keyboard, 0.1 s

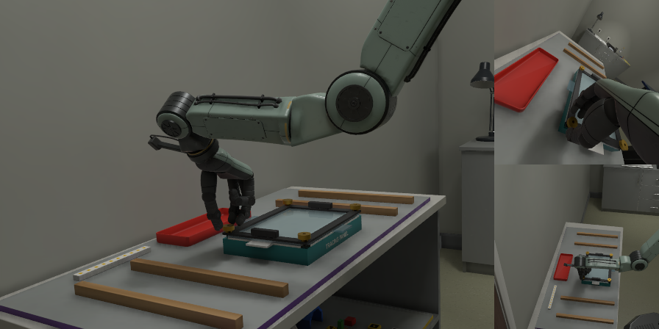R -60 282 1139, 0 100 0, 69 0 73, 32, tips 20 31 149, 31 81 150, 8 82 150, -13 48 80. Base. Camera 370, -1 15 99, 100 6 0

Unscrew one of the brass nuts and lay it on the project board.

> f3 x1
